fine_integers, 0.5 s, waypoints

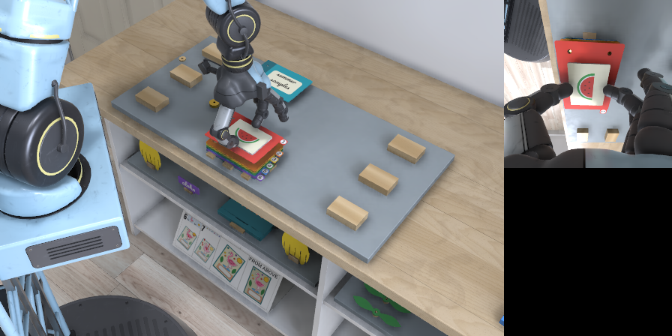R 460 173 81, 5 -5 -100, 84 53 2, 51, tips 0 -38 163, 30 94 176, 0 37 167, -30 95 176. Camera 183 -741 973, 21 66 -72, 95 -31 0
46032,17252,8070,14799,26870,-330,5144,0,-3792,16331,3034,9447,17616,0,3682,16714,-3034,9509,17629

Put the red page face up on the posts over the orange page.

46031,17258,7070,14792,26865,-311,3651,0,-2965,15993,3034,9512,17597,0,2404,16299,-3034,9471,17646
